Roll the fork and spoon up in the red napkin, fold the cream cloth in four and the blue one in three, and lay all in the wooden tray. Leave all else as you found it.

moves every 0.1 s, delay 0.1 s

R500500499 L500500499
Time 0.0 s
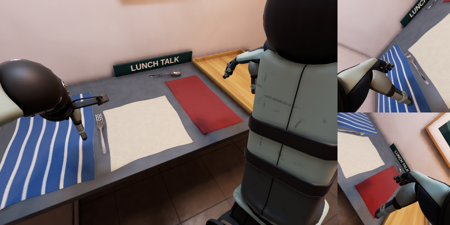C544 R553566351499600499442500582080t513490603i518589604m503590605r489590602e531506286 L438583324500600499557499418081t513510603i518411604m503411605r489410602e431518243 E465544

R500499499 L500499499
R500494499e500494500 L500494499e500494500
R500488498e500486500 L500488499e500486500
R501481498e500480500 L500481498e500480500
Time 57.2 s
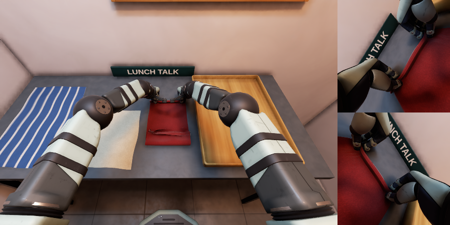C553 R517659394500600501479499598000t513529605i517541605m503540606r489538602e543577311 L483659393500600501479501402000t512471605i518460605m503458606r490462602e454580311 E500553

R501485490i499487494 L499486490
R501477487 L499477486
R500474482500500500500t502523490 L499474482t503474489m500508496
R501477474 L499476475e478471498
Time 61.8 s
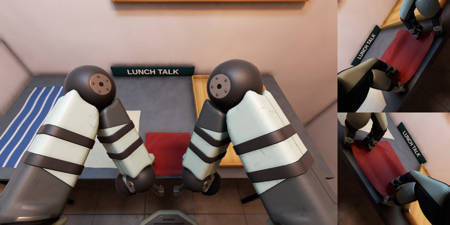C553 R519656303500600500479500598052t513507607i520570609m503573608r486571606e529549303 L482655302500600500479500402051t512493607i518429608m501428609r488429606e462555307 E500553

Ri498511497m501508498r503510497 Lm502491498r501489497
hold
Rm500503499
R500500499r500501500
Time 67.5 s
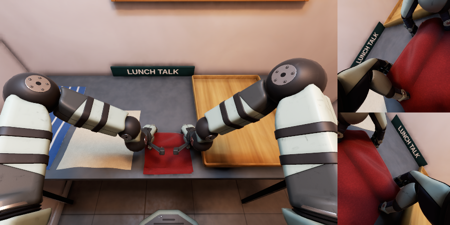C553 R519659335500600501479499598065t513502604i517580607m503581605r490581602e560552308 L482659334500600501479501402069t513500605i518420606m503418605r490418602e431560308 E500553

Rt500506500m500495500r500495500 Lt500495500i500504500m500505500r500504500
Rt500506500m500495500r500495500 Li500504500m500505500r500504500
Rt500505500m500495500r500495500 Lt500496500i500504500m500505500r500505500
Rt500505500m500495500r500495500 Lt500496500i500505500m500505500r500505500
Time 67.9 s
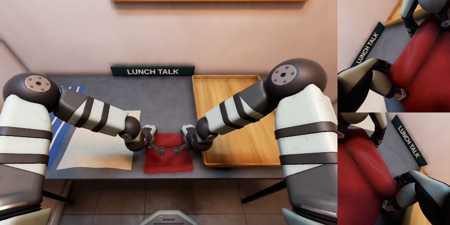C553 R519659335500600501479499598059t513509604i517587605m503575605r490575602e560552308 L482658334500600501479501402059t513496605i518425605m503424605r490423602e431560308 E500553

Rm500495500r500495500 Lt500496500i500505500m500505500r500505500
Rt500504500m500495500r500495500 Lt500496500i500505500m500505500r500505500
Rm500495500r500495500 Lt500496500i500505500m500505500r500505500
Rt500503500m500495500r500495500 Lt500496500i500505500m500505500r500505500
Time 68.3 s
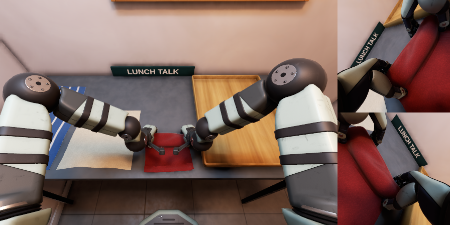C553 R519659335500600501479499598054t512512604i517587605m503571605r490569602e560552308 L482659334500600501479501402049t513492605i518430605m503430605r490429602e431560308 E500553

Rt500503500m500495500r500495500 Lt500496500i500505500m500505500r500505500
Rm500495500r500495500 Lt499496500i500505500m500505500r500505500
Rt500503500m500495500r500495500 Lt499496500i500505500m500505500r500505500
Rm500495500r500495500 Lt500496500i500505500m500505500r499505500
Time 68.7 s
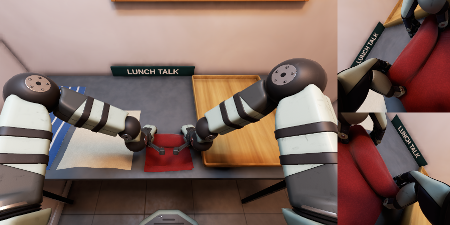C553 R519659335500600501479499598049t512514604i517587605m504566605r490563602e560552308 L482659334500600501479501402040t513488605i518436606m504436605r490435602e431560308 E500553

Rt500503500m500495500r500495500 Lt500496500i500506500m500505500r499505500
Rt500503500m500494500r500495500 Lt500495500i500506500m500505500r500505500
Rt500503500m500494500r500495500 Lt500495500i500506500m500505500r500505500
Rt500503500m500494499r500495500 Lt500495500i500507500m500505500r500505500
